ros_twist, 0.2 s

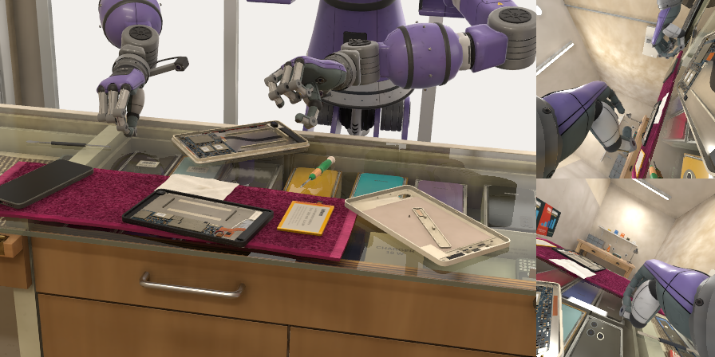R 690 -307 32, 55 16 -82, 83 -5 55, 0, tips 17 40 106, 19 53 108, 7 44 71, -10 41 63. L 660 -40 87, 85 -6 -52, -35 67 -65, 17, tips 17 -24 106, 17 -68 107, 6 -44 73, -10 -40 66. Camera 1964 187 538, -90 -18 -39, -20 98 2

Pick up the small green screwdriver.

right_twist: {linear: {x: 0.000, y: 0.000, z: 0.000}, angular: {x: 0.00, y: 0.00, z: 0.00}}
right_gripper: {position: 0.000}
right_thumb: {thumb_x: 0.000, thumb_y: 0.000, thumb_z: 0.000}
right_index: {index_x: 0.000, index_y: 0.000, index_z: 0.000}
right_middle: {middle_x: 0.000, middle_y: 0.000, middle_z: 0.000}
right_ring: {ring_x: 0.000, ring_y: 0.000, ring_z: 0.000}
left_twist: {linear: {x: 0.021, y: 0.040, z: -0.049}, angular: {x: 0.46, y: 0.15, z: -0.52}}
left_gripper: {position: 0.018}
left_thumb: {thumb_x: 0.000, thumb_y: 0.010, thumb_z: 0.005}
left_index: {index_x: -0.004, index_y: -0.018, index_z: 0.003}
left_middle: {middle_x: 0.000, middle_y: 0.000, middle_z: 0.000}
left_ring: {ring_x: 0.000, ring_y: 0.000, ring_z: 0.009}
